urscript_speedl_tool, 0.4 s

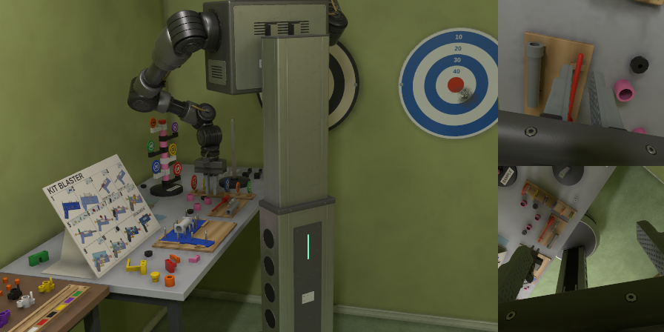R -19 74 2422, 0 100 0, 87 0 50, 110. L -154 620 2027, 0 100 -1, -94 0 33, 19. Base. Camera 716, -1 25 97, 100 3 0

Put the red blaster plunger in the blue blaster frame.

speedl(in_tool([0.000, 0.000, 0.000, 0.00, 0.00, 0.00]), a=5) # right
rq_move(0) # right
speedl(in_tool([-0.023, 0.002, 0.067, -0.01, -0.01, -0.05]), a=5) # left
rq_move(210) # left
set_base([0.000, 0.000, 0.000])
